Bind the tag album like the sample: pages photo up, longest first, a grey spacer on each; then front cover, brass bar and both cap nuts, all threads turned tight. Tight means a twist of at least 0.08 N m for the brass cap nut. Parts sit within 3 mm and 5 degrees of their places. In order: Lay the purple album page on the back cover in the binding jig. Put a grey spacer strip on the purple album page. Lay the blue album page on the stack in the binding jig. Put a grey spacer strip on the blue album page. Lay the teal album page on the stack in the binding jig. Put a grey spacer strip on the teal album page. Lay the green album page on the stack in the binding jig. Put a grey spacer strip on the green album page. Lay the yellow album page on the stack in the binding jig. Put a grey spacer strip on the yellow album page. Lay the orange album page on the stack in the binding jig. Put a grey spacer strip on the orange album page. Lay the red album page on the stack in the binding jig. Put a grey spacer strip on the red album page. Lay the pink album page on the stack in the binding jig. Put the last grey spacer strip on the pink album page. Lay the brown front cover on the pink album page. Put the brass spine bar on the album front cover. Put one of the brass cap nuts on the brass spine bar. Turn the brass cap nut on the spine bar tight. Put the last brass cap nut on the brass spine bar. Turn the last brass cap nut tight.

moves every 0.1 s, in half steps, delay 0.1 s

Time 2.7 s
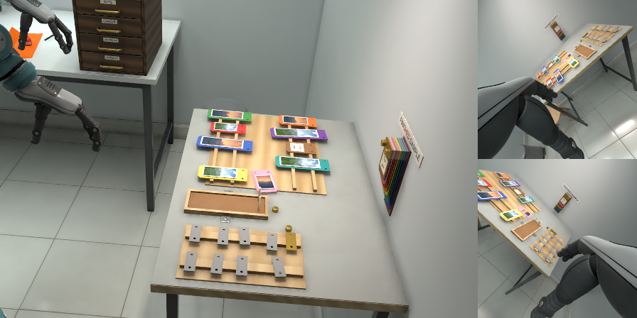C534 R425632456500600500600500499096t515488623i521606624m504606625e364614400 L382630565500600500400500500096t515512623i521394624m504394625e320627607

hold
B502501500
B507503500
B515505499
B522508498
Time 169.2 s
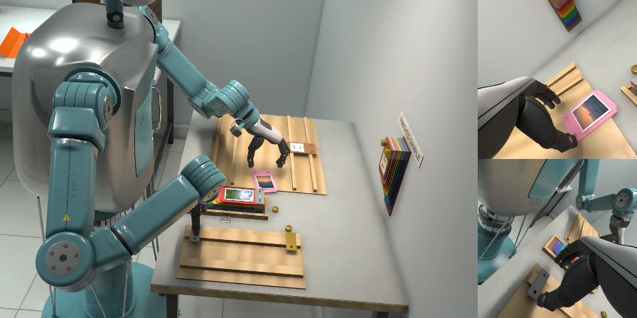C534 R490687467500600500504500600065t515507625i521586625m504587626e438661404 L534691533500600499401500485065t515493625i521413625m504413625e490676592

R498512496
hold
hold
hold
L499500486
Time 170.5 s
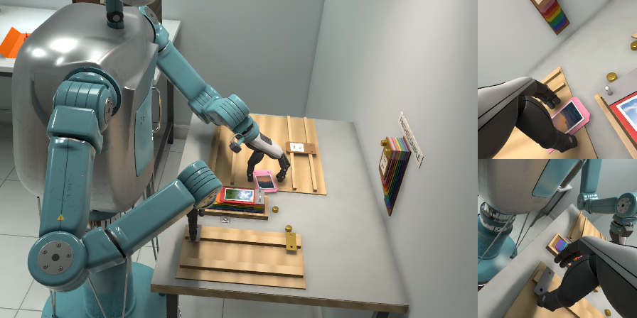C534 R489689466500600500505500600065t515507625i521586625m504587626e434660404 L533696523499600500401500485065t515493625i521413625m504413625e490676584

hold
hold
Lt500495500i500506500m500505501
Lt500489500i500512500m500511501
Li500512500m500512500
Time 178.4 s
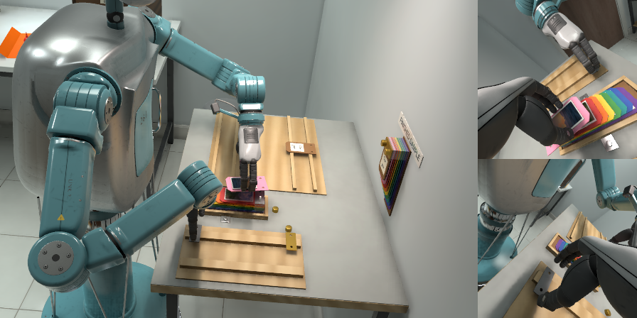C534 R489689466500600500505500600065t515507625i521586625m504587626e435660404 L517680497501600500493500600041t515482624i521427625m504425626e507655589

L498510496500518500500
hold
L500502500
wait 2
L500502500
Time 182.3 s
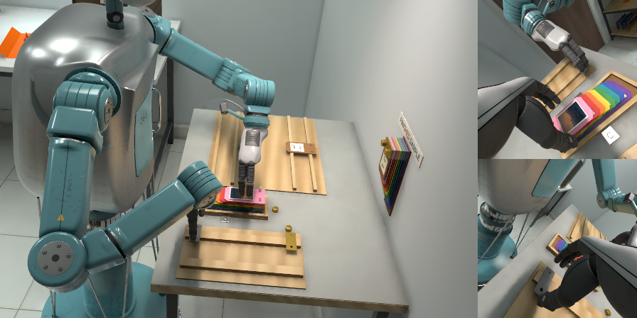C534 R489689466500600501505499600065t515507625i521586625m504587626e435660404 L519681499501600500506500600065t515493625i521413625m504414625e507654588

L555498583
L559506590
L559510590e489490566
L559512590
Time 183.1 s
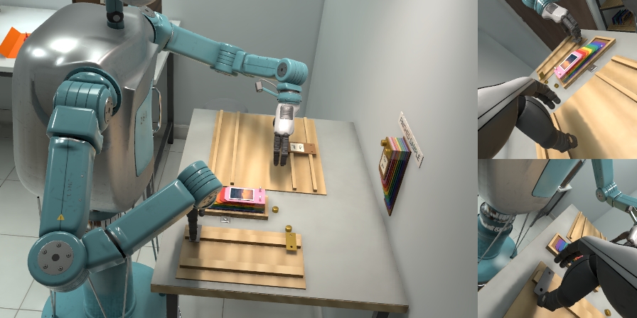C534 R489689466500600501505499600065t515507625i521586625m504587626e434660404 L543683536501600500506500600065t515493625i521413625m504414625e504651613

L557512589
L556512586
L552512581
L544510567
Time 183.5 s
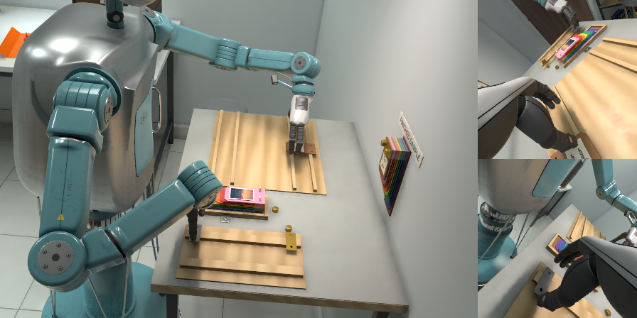C534 R489689466500600500505500600065t515507625i521586625m504587626e434660404 L555686555500600499506501600065t515493625i521413625m504414625e502649618

L534510552502498501500
L521514531
L509518512
L502512504
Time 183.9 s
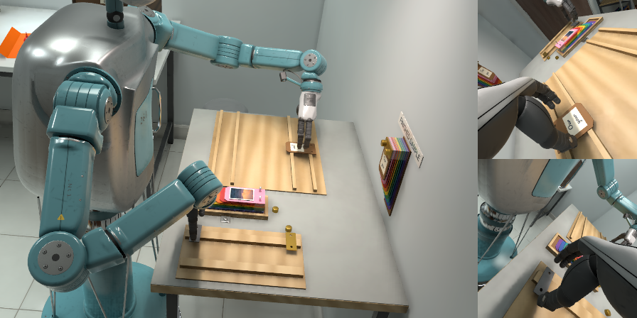C534 R489689466500600500505500600065t515507625i521586625m504587626e434660404 L561689565500600499505501600065t515493625i521413625m504414625e503647619

hold
L500500500
hold
R500502500
R500518500
R499532502
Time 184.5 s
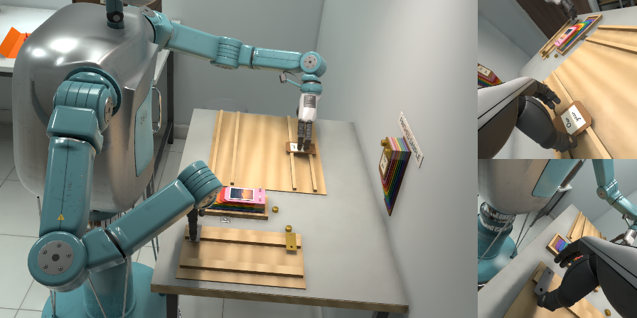C534 R489689466500600500505500600065t515507625i521586625m504587626e434660404 L562690565500600500505500600065t515493625i521413625m504414625e503648618

R499532502
R500524500
hold
hold
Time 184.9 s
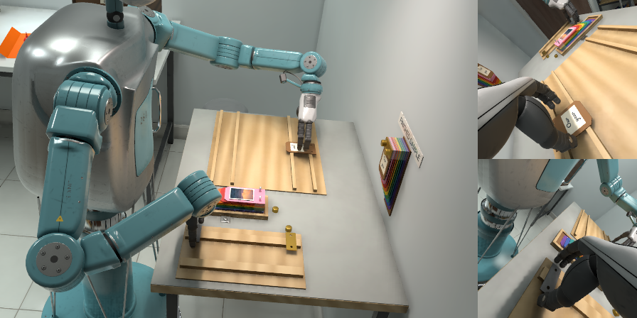C534 R489696466500600500505500600065t515507625i521586625m504587626e432662405 L562690565500600500505500600065t515493625i521413625m504414625e503648618

R500500500
Rt500503500i500495500m500495500
hold
Ri500495500m500495500
Rt500503500i500496500m500496500
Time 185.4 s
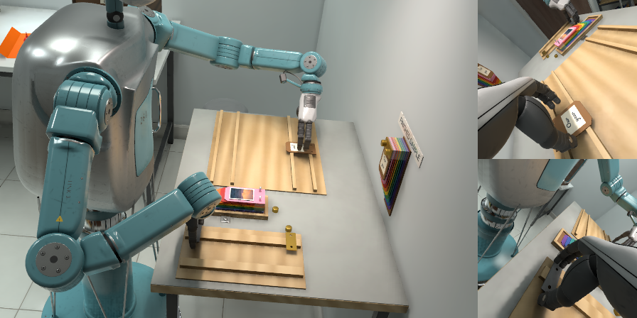C534 R489696466500600500505500600060t515508625i521583625m504584626e432662405 L562690565500600500505500600065t515493625i521413625m504414625e503648618

hold
Rt500499500i500499500m500499500
Rt500503500i500498500m500499500
hold
R500494500t500504500
R500484500m500498499
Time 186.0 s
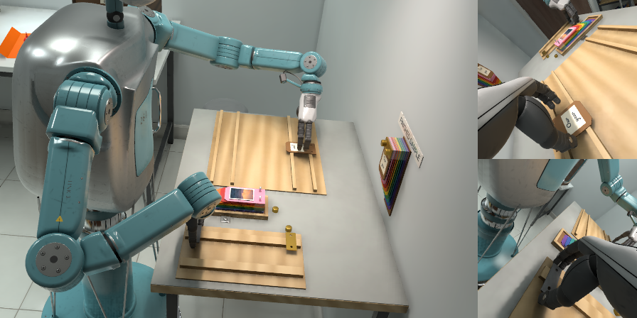C534 R489696466500600500505500600056t515509625i521580626m504581626e432662405 L562690565500600500505500600065t515493625i521413625m504414625e503648618

R506472506i500497500
R518462513
R536462526t500504500
R556468542
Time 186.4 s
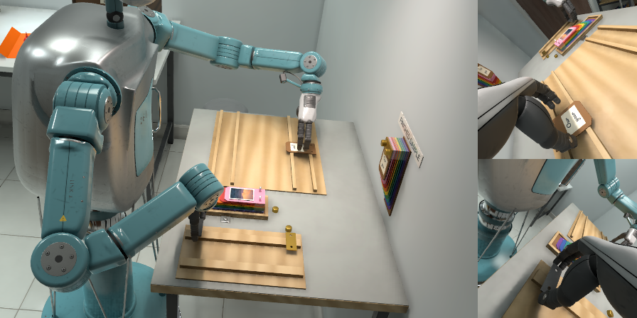C534 R490690467500600500505500600055t515510625i521579626m504580625e436662405 L562690565500600500505500600065t515493625i521413625m504414625e503648618

R568474554
R572474556
R573476557
R575480558
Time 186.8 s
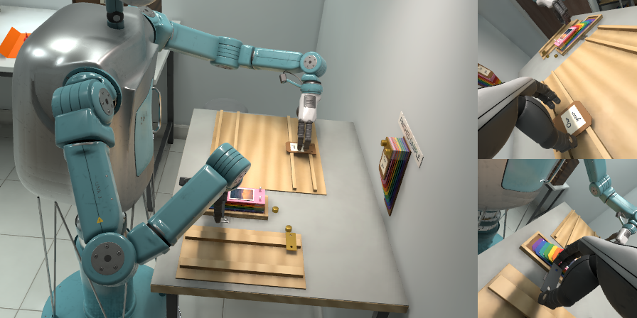C534 R504684478500600500505500600055t515510625i521579626m504580625e457666413 L562690565500600500505500600065t515493625i521413625m504414625e503648618

R573488557e580506565
R570494555
R561500547499500497500
R548504537
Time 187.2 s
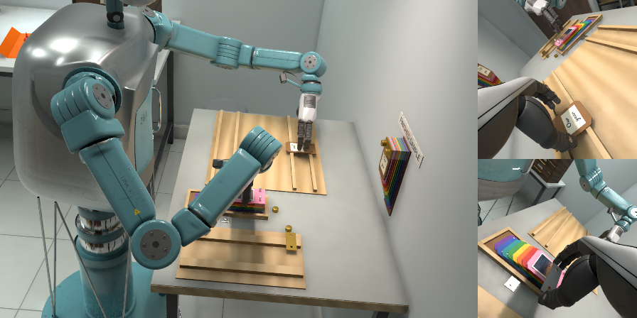C534 R520681490499600500505500600055t515510625i521579626m504580625e474667426 L562690565500600500505500600065t515493625i521413625m504414625e503648618

R533510524
R516514512
R505512503
hold
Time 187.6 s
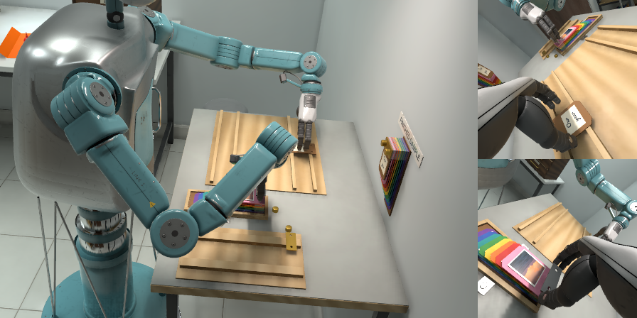C534 R527683496500600500505500600055t515510625i521579626m504580625e480667432 L562690565500600500505500600065t515493625i521413625m504414625e503648618

hold
hold
R500502500
R499504502
R499506502
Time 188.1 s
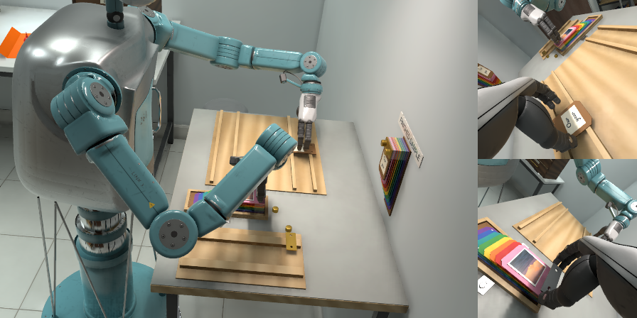C534 R527684496501600500505500600055t515510625i521579626m504580625e479667432 L562690565500600500505500600065t515493625i521413625m504414625e503648618

R499506502
hold
hold
hold
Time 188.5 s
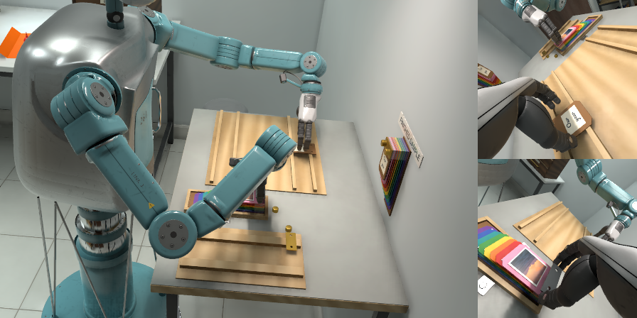C534 R527685496501600500505500600055t515510625i521579626m504580625e479668433 L562690565500600500505500600065t515493625i521413625m504414625e503648618

R502500501
hold
R502502501
R500504500
R500506500
hold
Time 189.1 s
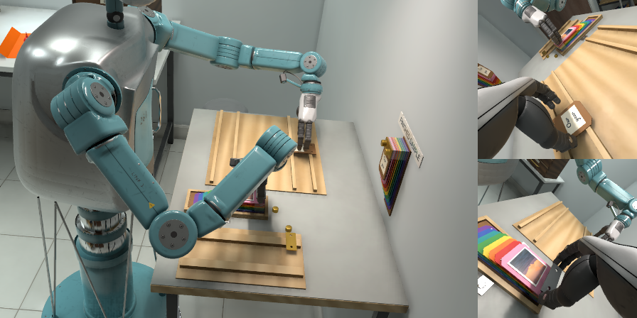C534 R527686496501600500505500600055t515510625i521579626m504580625e479668433 L562690565500600500505500600065t515493625i521413625m504414625e503648618

R500502500
hold
hold
R500504500
R500510500
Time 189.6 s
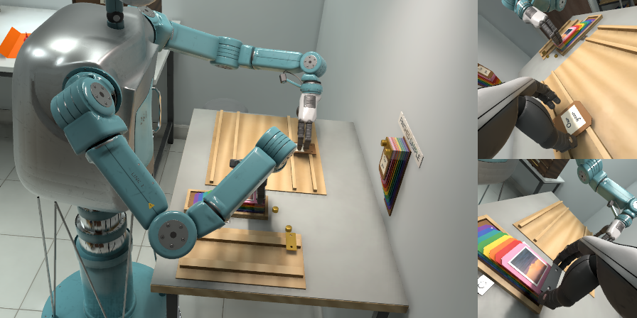C534 R527686496501600500505500600055t515510625i521579626m504580625e479668433 L562690565500600500505500600065t515493625i521413625m504414625e503648618

R498514499
R498514499t501503500i500499500m500499500
R500510500t500501500m500499500
Rt500499500i500501500m500501500
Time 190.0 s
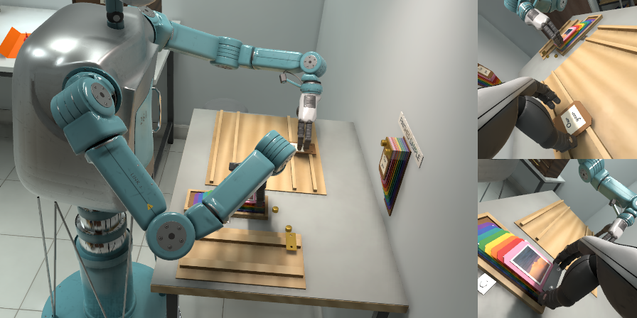C534 R527689496501600500505500600055t515510625i521579626m504580625e478669433 L562690565500600500505500600065t515493625i521413625m504414625e503648618

Rt500498500i500502500m500502500
Rt500498500i500503500m500503500
Rt500497500i500503500m500503500
Ri500506500m500505500
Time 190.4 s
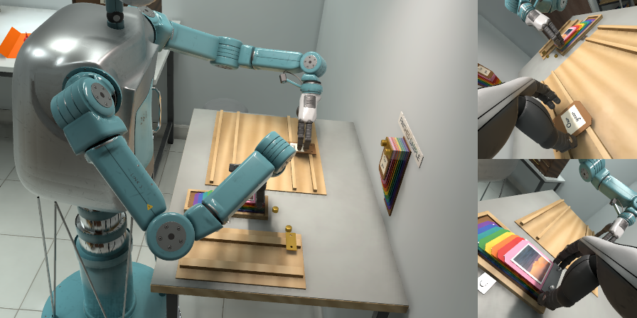C534 R527689496501600500505500600059t515508625i521581626m504582625e478669433 L562690565500600500505500600065t515493625i521413625m504414625e503648618

Rt500499500
R500496500t500501500
R500484500
R501468498
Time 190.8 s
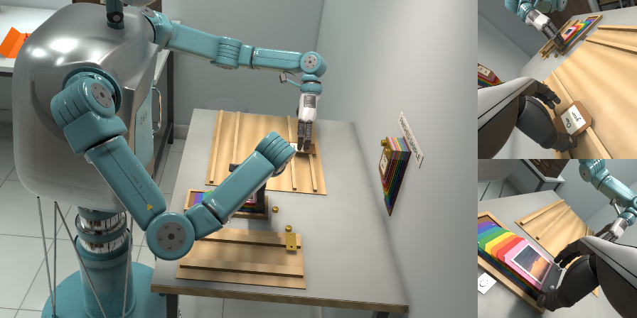C534 R527689496500600500505500600065t515506625i521587626m504586625e478669433 L562690565500600500505500600065t515493625i521413625m504414625e503648618

R507456488
R513456473
R527472451
R539492430
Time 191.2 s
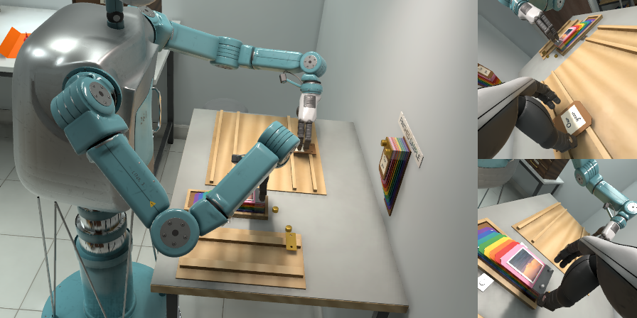C534 R529681493501600500505500600065t515507625i521587626m504586625e481665431 L562690565500600500505500600065t515493625i521413625m504414625e503648618

R543506419
R543512419
R540518424500500500500
R539522430
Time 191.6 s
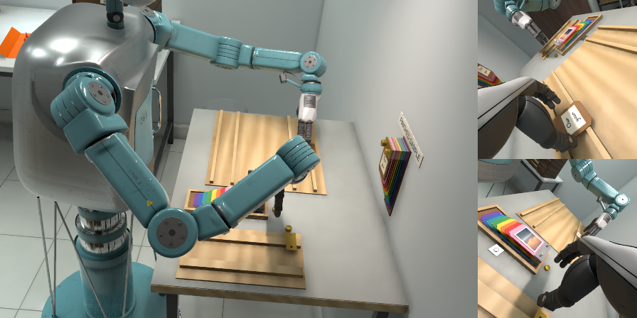C534 R537681477500600500505500600065t515507625i521587626m504586625e481661426 L562690565500600500505500600065t515493625i521413625m504414625e503648618

R532524442
R524522456
R512520475
R506518490
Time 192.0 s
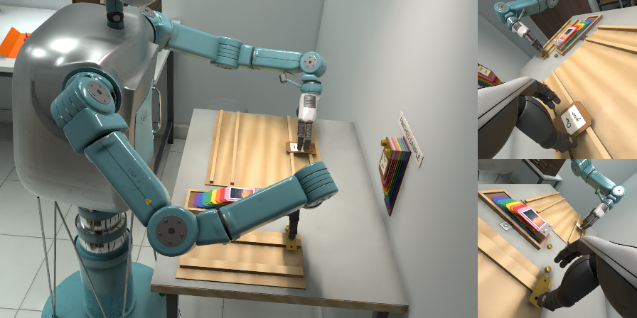C534 R544686464500600501505499600065t515507625i521587626m504586625e481658425 L562690565500600500505500600065t515493625i521413625m504414625e503648618

R501512498
hold
hold
R500500500
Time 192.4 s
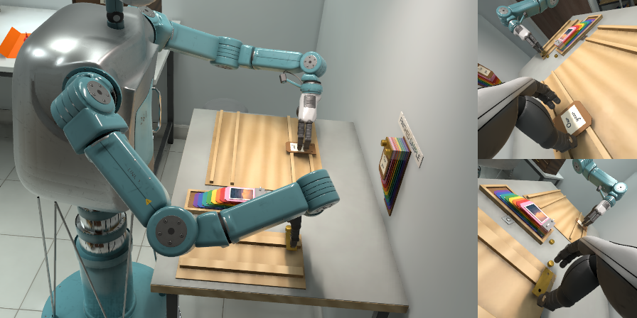C534 R545688463500600500505500600065t515507625i521587626m504586625e481659425 L562690565500600500505500600065t515493625i521413625m504414625e503648618

L500504500
L501518498
L501530498
L500530500
